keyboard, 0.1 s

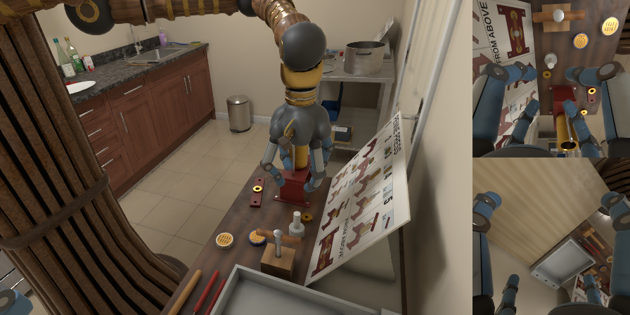R -269 222 37, 0 100 0, 43 0 90, 195, tips 0 -110 179, 109 0 179, 0 109 179, -109 0 179. L 107 388 523, 0 100 1, -94 0 -34, 69, tips 0 45 179, 44 0 179, 0 -44 178, -44 0 178. Camera 590, -5 53 85, 100 10 0

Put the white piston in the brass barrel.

L> a1 f20
